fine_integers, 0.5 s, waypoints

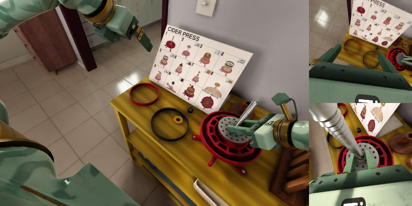R 509 -37 924, 28 65 -71, 92 -40 -1, 29. L 456 329 1131, 63 0 -77, -1 -100 0, 110. Base. Camera 147 43 1331, 55 37 -75, 55 -83 0
50861,-3652,92413,-21480,-14019,-8834,2943,45635,32880,113091,29551,-70,10563,11000,0,0,0

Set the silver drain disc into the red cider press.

50830,-3636,88182,-21494,-14019,-8860,0,45610,32867,113102,29549,-71,10568,11000,-2,2,1
